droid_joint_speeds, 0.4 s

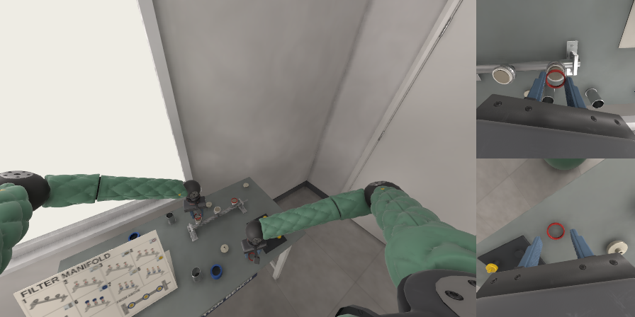R joints 55 50 -103 119 47 -68 80, 489 -197 840, 0 0 -100, 0 100 0, 56. L joints 82 27 -117 96 -102 61 -105, 722 50 934, 0 1 -100, 0 100 1, 37. Torso joints 934. Base. Camera 151 -26 1709, 78 -22 -59, -27 -96 0

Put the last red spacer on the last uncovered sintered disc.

[0.00, -0.01, 0.00, 0.00, 0.00, 0.00, 0.01, 0.49, 0.00, 0.01, 0.00, 0.01, 0.00, 0.00, 0.00, 0.75, 0.000, 0.000, 0.000, 0.000]
